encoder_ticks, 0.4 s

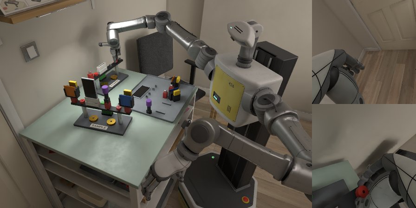R joints 98 95 -115 65 -101 82 -83, 501 -767 139, 0 0 -100, -32 -95 0, 23, tips 15 31 133, 26 69 135, 6 71 135, -11 44 64. L joints 66 86 -48 126 72 -76 60, 605 338 232, 0 0 -100, -100 0 0, 104, tips 9 10 133, 25 -112 135, 6 -113 135, -11 -113 131. Torso joints 625. Base. Camera 784 713 872, -30 -74 -61, -93 38 0
3164,3129,742,2789,895,2984,1100,23,15,31,133,26,69,135,6,71,135,-11,44,64,2795,3026,1499,3487,2871,1181,2728,104,9,10,133,25,-112,135,6,-113,135,-11,-113,131,625,0,0,2048

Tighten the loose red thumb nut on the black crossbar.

3151,3260,780,2908,890,2726,710,32,15,28,134,25,74,135,7,74,135,-11,44,69,2795,3025,1499,3486,2871,1181,2728,104,9,10,133,25,-112,135,6,-113,135,-11,-113,131,625,0,0,2048
